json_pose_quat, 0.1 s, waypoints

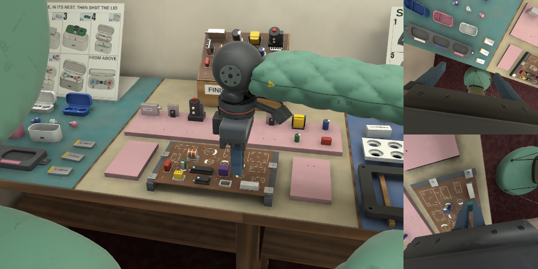R 578 -188 893, 0 0 -100, -99 13 0, 11. L 680 293 1086, 0 0 -100, 0 -100 0, 110. Camera -57 -213 1350, 85 13 -52, 12 -99 -4
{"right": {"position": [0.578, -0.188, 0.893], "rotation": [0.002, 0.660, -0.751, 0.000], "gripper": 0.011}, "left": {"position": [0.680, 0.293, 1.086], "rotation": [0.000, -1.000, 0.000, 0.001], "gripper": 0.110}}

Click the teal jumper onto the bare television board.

{"right": {"position": [0.577, -0.165, 0.881], "rotation": [-0.003, 0.662, -0.750, 0.000], "gripper": 0.000}, "left": {"position": [0.680, 0.294, 1.086], "rotation": [0.000, -1.000, -0.001, 0.001]}}
